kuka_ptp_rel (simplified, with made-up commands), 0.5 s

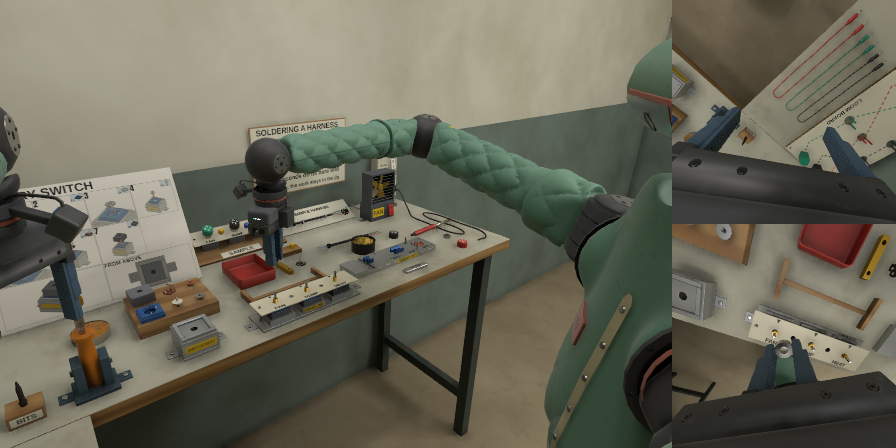R joints 105 47 -96 112 101 -91 -113, 711 -177 137, 0 0 -100, -4 -100 0, 22. L joints 117 53 -100 101 108 -98 48, 754 313 262, 0 0 -100, 0 100 0, 110. Torso joints 508. Base. Camera 324 563 535, 30 -88 -37, -95 -31 -1

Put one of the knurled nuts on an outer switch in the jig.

R: PTP_REL {A1 -2.29, A2 -1.24, A3 0.54, A4 0.79, A5 -1.52, A6 0.99, A7 -21.87}
R: GRIP(0.4)
